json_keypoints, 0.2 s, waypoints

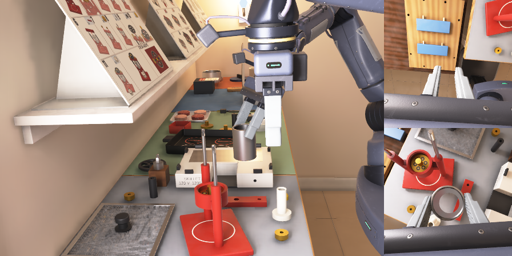R 467 70 211, 44 22 -87, 45 -89 0, 53. L 412 431 315, 0 0 -100, 0 -100 0, 23. Base. Camera 430 1012 500, 16 -95 -28, -99 -15 -7
{"right": {"points": [413.8, 43.4, 315.8, 450.3, 102.3, 211.3, 483.3, 36.8, 211.6]}, "left": {"points": [412.0, 431.3, 434.9, 412.0, 409.4, 315.0, 411.8, 452.6, 314.8]}, "base": [0.0, 0.0, 0.000]}

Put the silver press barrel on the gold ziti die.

{"right": {"points": [421.2, 101.7, 314.8, 465.5, 153.6, 210.7, 488.2, 91.6, 210.4]}, "left": {"points": [412.1, 431.5, 434.8, 412.0, 409.5, 314.9, 411.8, 452.7, 314.8]}, "base": [0.0, 0.1, 0.000]}
